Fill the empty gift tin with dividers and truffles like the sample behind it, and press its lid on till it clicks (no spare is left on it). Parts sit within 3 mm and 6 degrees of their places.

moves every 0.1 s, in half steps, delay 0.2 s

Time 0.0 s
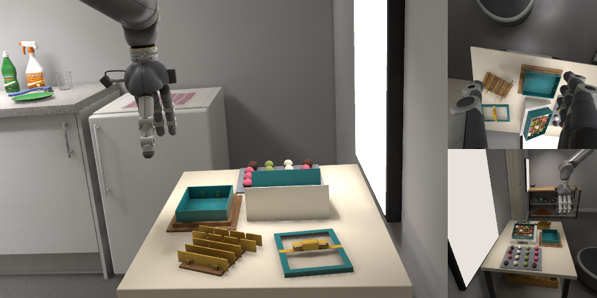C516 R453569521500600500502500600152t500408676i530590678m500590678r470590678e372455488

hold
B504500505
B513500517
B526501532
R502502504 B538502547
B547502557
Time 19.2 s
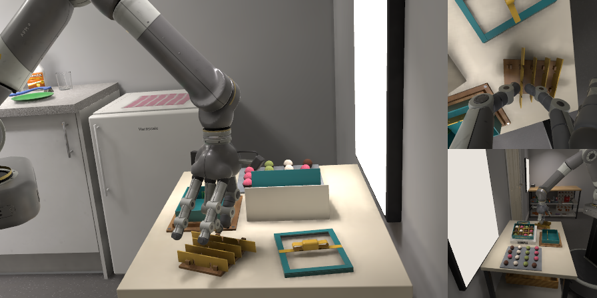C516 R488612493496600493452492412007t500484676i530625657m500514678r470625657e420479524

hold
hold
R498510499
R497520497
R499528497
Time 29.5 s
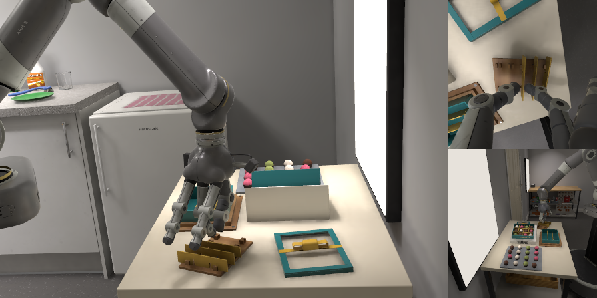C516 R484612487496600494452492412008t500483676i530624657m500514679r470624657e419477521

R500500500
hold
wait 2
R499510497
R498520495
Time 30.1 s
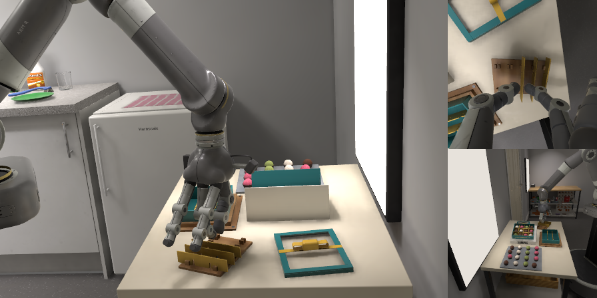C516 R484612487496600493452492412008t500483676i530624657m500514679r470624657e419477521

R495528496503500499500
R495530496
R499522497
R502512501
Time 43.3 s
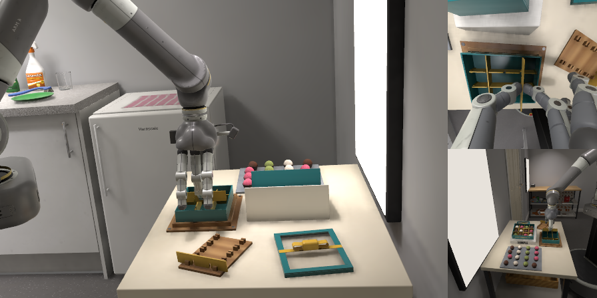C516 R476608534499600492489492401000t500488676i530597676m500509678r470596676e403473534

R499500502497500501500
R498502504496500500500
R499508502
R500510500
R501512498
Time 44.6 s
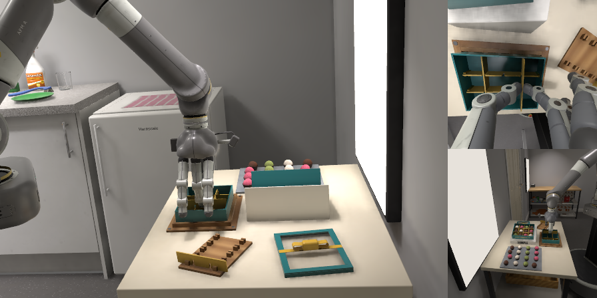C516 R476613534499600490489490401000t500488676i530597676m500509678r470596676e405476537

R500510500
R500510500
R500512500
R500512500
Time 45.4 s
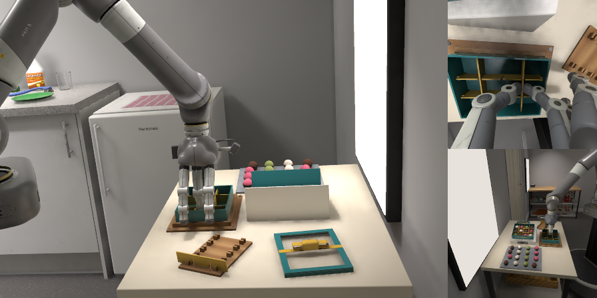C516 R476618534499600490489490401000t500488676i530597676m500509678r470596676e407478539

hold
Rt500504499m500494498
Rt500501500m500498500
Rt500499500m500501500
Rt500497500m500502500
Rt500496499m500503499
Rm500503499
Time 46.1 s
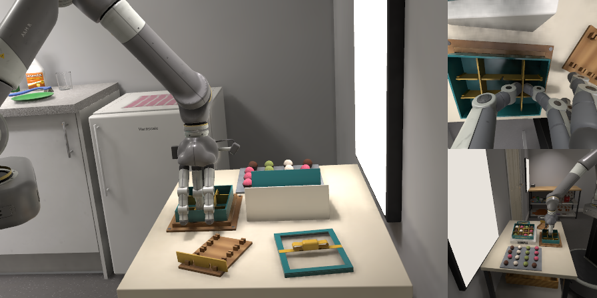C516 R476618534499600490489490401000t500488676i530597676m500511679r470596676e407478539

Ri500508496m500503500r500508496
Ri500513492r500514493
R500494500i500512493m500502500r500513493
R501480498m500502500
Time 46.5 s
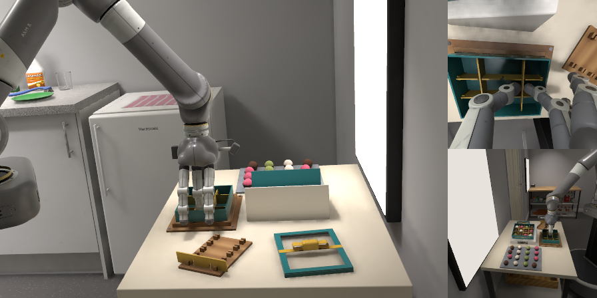C516 R476618534499600490489490401005t500484676i530597676m500513678r470596676e407478539

R500468491500502500500i500508495m500501500r500507495
R499460473500504500500i500510493r500511492
R501460450500508500500i500511492r500512491
R502470424502514501500i500508493r500510493
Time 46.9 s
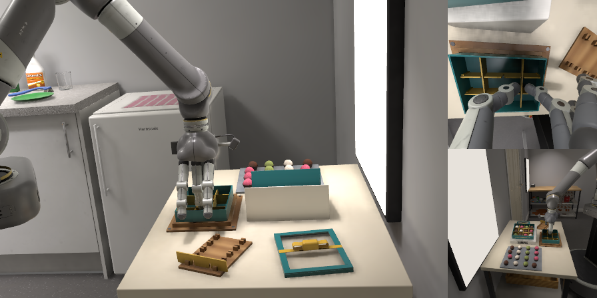C516 R476614533499600490488490401008t500484675i530611668m500515678r470610668e405476537

R502484406502516501500i500505495r500506495
R502494400500518500500i500505496
R503498398500520500500i500503497r500502498
R503500398500522500500
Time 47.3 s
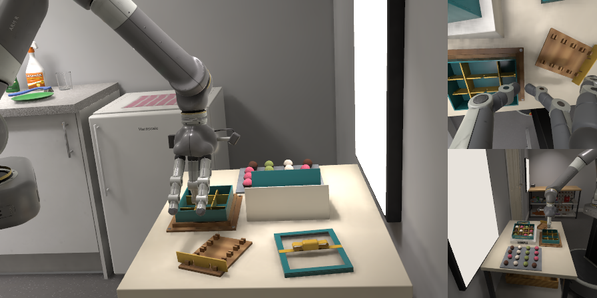C516 R476608518499600492479491403008t500484675i530619662m500515678r470623659e405472529

R501500397502522501500i500505496
R501502399500520500500i500505496
R502506404500518500500
R503514418500514500500i500504496
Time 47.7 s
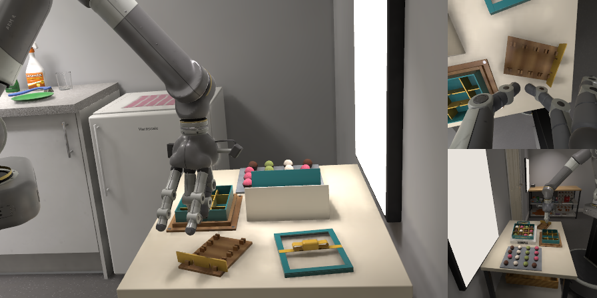C516 R477607495497600493464492407008t500484675i530619662m500515678r470624657e410471521

R502520435500510500500i500502498
R500518458498506499500
R499512478
hold
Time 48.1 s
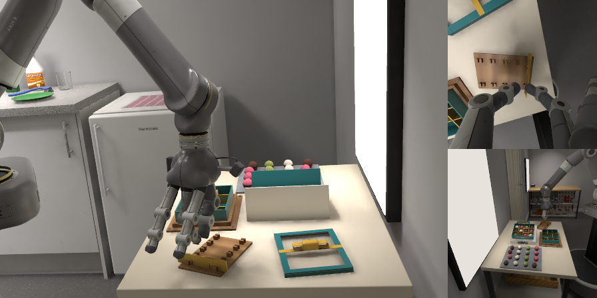C516 R477610476496600494454493412008t500484675i530624657m500515678r470625657e417473515

R500502500500500500500
hold
hold
hold
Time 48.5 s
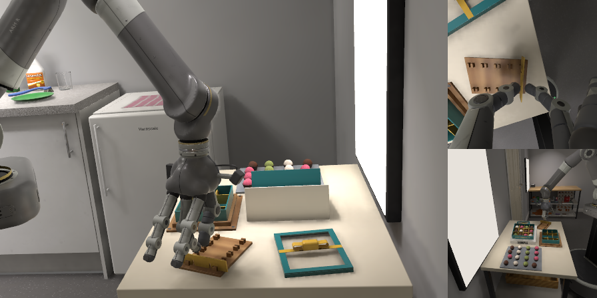C516 R477612473496600493453492412008t500484675i530625657m500515678r470625657e419474514

R499508497
R500520496
R498528495
R497528497
R498522499
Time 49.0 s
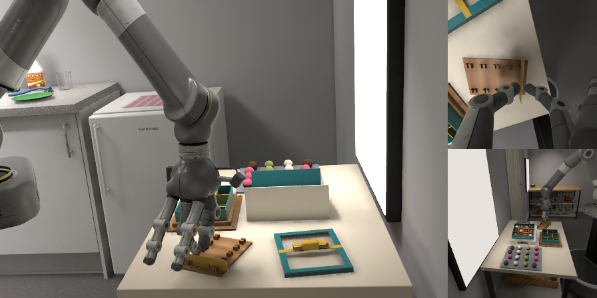C516 R477614473496600493453492412008t500484675i530625657m500515678r470625657e420475514

R500514500
R500506500
hold
hold
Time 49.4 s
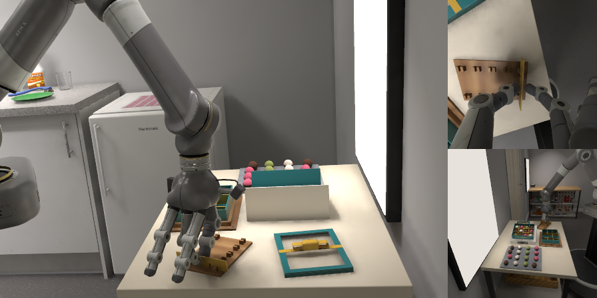C516 R477619473496600493453492412008t500484675i530625657m500515678r470625657e423478514

R501500503t500504501m500495500
R503500503
Rt500504500m500495500
R502498501t500505500m500495500
R500492500t500503499i500499501m500495498r500499501
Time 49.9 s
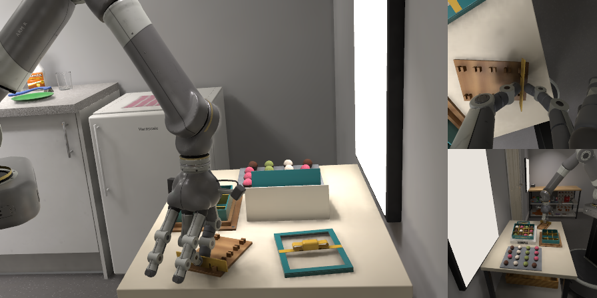C516 R477619473496600493453492412003t500486676i530625657m500512678r470625657e423478514

R500484500t500506498i500493506m500491496r500494505
R499472502t500505497r500493506
R498460504t500507497i500492506m500490496r500492506
R500454515500496500500i500492506r500492506
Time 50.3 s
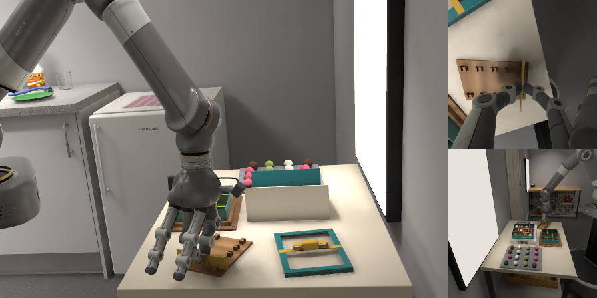C516 R477618473496600493453492412000t500488676i530623658m500510678r470623658e422477514

R499452530500494500500i500492506r500492506
R500460553500492500500i500492505r500492505
R500472575500488500500i500492505r500492505
R501486589499484502500i500492505r500492505
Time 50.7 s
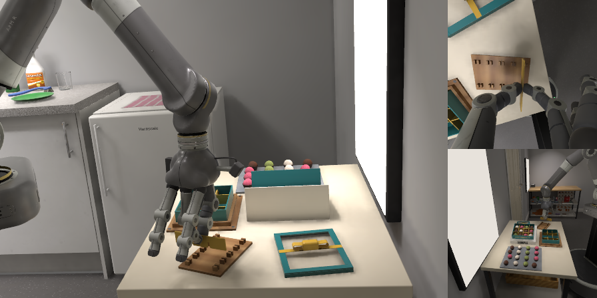C516 R477608477497600493455493411000t500488676i530613666m500509678r470613666e415472515

R500496595499484502500i500492505r500492505
R500500599500484500500i500492504r500492505
R500500599502484501500r500492504
R501500598502484501500i500496502
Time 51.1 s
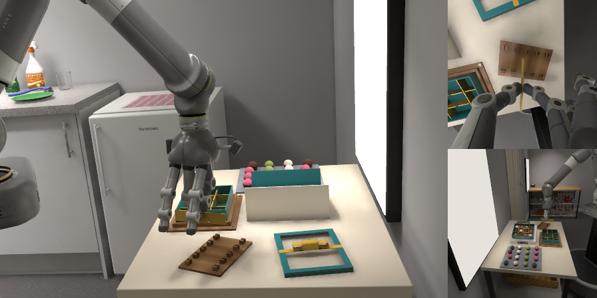C516 R477604495497600493465492407000t500488676i530603672m500509678r470604672e407470521

R500502599500482500500i500496502
R500500599500484500500r500498501
R501500598502486501500
R500502590502486501500
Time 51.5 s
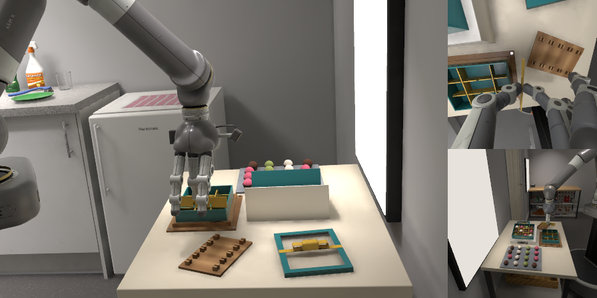C516 R477604518498600492477492403000t500488676i530597675m500509678r470596676e403471529

R500504581501488498500e496508522
R499510564501492498500
R500518538
R501518518
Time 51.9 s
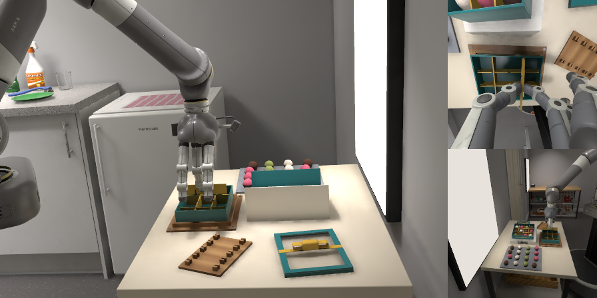C516 R477604538499600492488492401000t500488676i530595676m500509678r470595676e401473535

R500512504
R500506500
hold
R500500500
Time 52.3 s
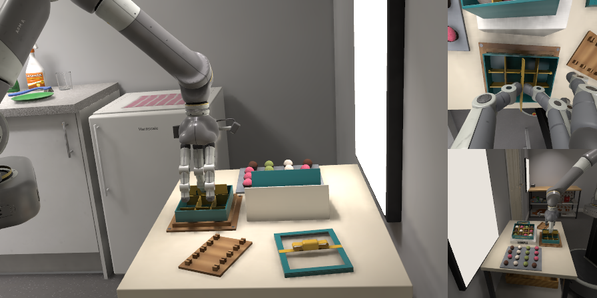C516 R477608544499600492489492401000t500488676i530595676m500509678r470595676e403475538

hold
hold
hold
R500500500495500502500
R501500503490498502500
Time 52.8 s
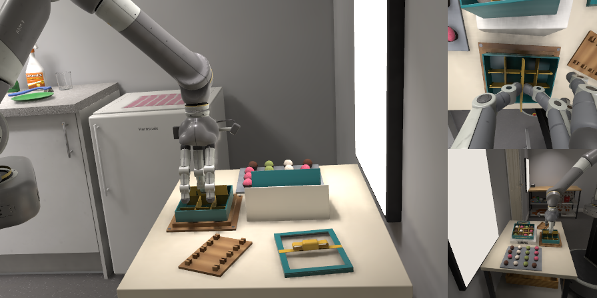C516 R477608544499600492489492401000t500488676i530595676m500509678r470595676e403475538

R501506503
R500508500498500499500
R501510498
R500512500
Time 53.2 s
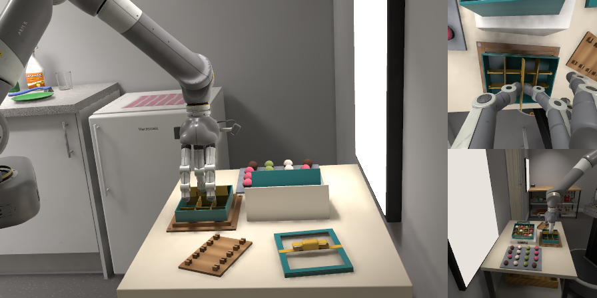C516 R477609544499599488490488401000t500488676i530595676m500509678r470595676e403477541

R500512500
R500510500
R500510500
R500510500
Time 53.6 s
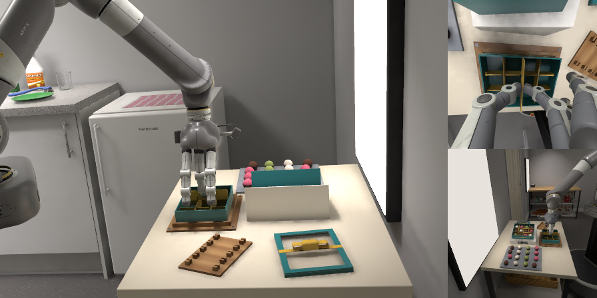C516 R477611544499599488489488401000t500488676i530595676m500509678r470595676e404478542

R500512500
R500512500
R500510500
R498510499
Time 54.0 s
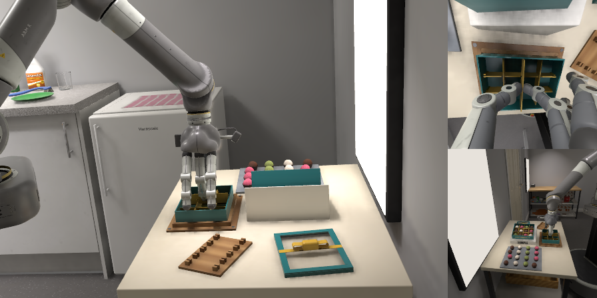C516 R477614544499599488489488401000t500488676i530595676m500509678r470595676e405479543

R498510499
R500510500
R500512500
R500510500
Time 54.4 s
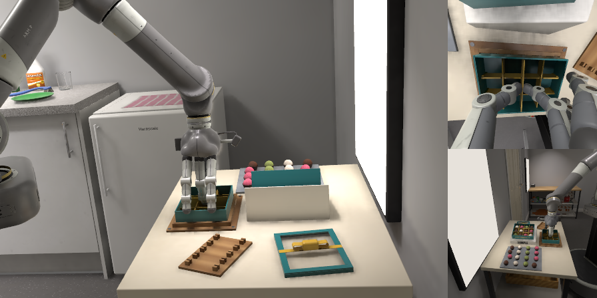C516 R477616544499599488489488401000t500488676i530595676m500509678r470595676e406480543

R500506500
hold
hold
hold
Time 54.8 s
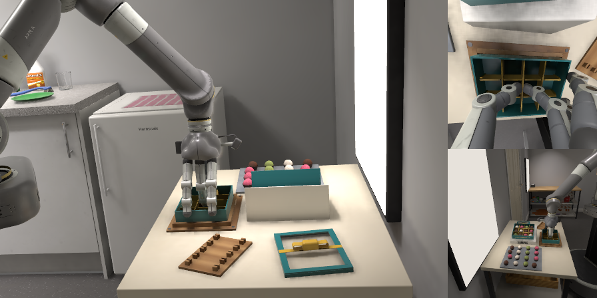C516 R477618544499599488489488401000t500488676i530595676m500509678r470595676e407481544

hold
Rt500504498m500493497
Rt500501499m500498499
Rt500499500m500501500
Rt500498500m500502500
Rt500497500m500503500
Rt500496500m500503500
Rt500497500
hold
R500498500
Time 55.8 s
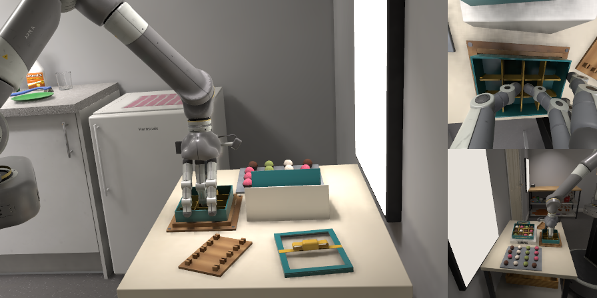C516 R477618544499599488489488401003t500486676i530595676m500512678r470595676e407481544

R500490500
R500480500
R501472498i500509496r500508496
R501468498i500517491r500517491
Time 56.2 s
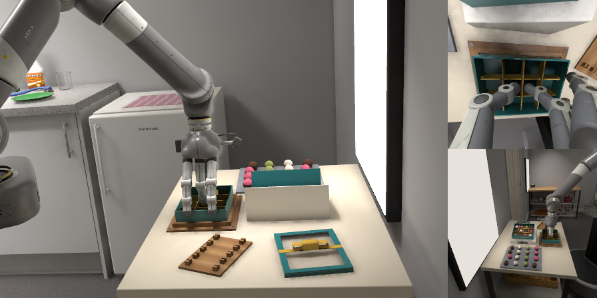C516 R477617544499599488489488401007t500483676i530595676m500514678r470595676e406481544

R500474500i500522486r500517490
R500484500i500518487r500516489
R500492500i500512491r500513490
Ri500508493r500511491
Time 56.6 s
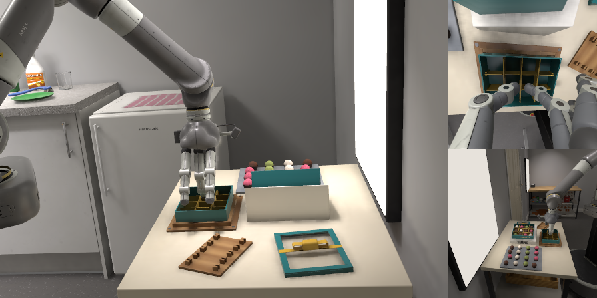C516 R477611544499599488489488401007t500483676i530610669m500514678r470609669e404478542

R500500500r500507494
Ri500502498r500504497
Ri500503497
Ri500503497
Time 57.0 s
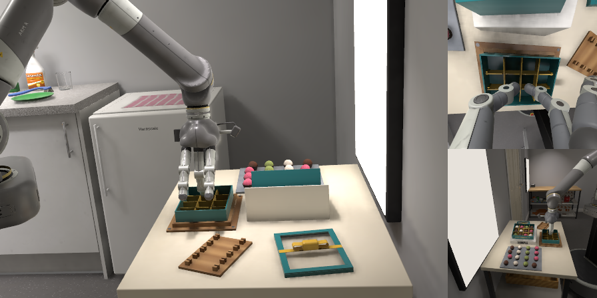C516 R477610544499599488489488401007t500483676i530621660m500514678r470622659e403477541

Ri500505496
hold
R500496500t500496500i500505496m500505500
R500484500500498500500t500487500i500504496m500513500
R504468502500496500500t500484500i500502498m500516500
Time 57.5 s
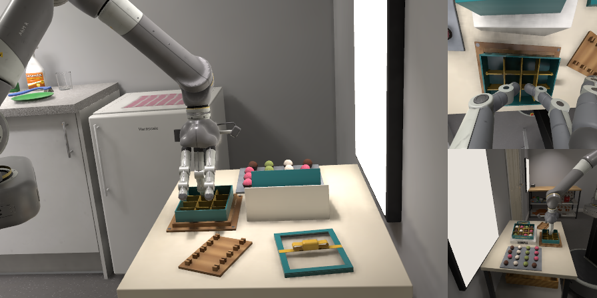C516 R477610544499599488489488401007t500483676i530620661m500514678r470625657e403477541

R512454512500488500500
R523450526500482500500t500493500
R540458543502474501500
R554470556502468501500
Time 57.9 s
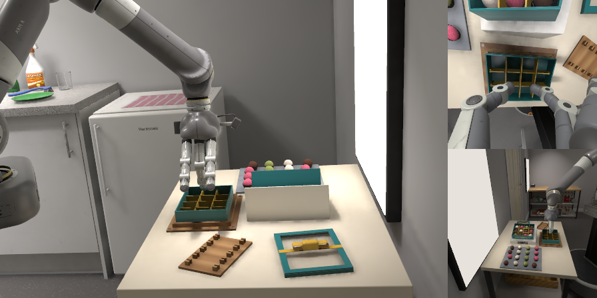C516 R478604545500599488494488401035t500470676i530624657m500528678r470624657e401475539

R561484563502466501500
R563494569502464501500
R565500570502460501500
R565500570503458499500
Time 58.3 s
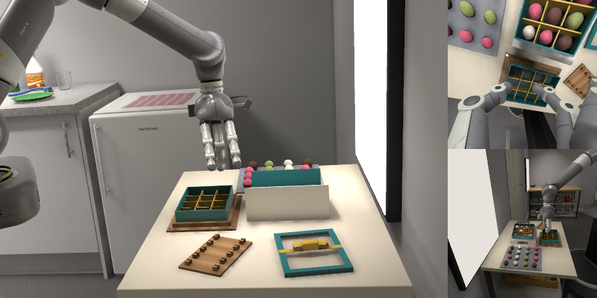C516 R487597555502599489513489402040t500467676i530625657m500531678r470624657e405478541

R566500568503460499500
R566500568503460499500
R565506570503462499500
R562514566503462499500
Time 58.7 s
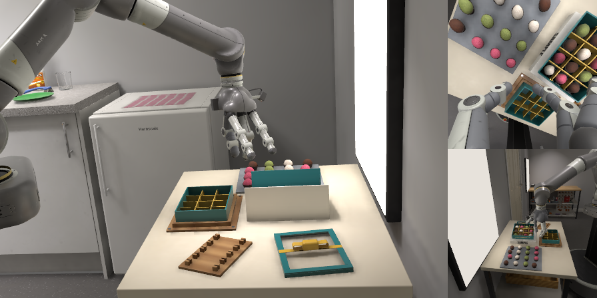C516 R504596572504599491547490412040t500467676i530625657m500531678r470624657e416489545

R555530556504464500500
R545546545504470502500
R530556530502476501500
R515556516501482498500
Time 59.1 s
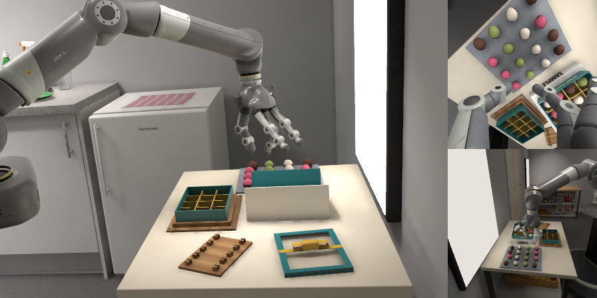C516 R516598586506600493568491427040t500467676i530625657m500531678r470624657e428505548

R505542504503488497500
R502526501503494499500
R501512498
hold
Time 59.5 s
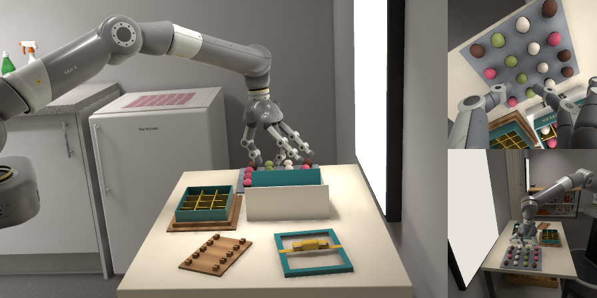C516 R521611592506600495580492441040t500467676i530625657m500531678r470624657e433515550

hold
R500498500
hold
hold
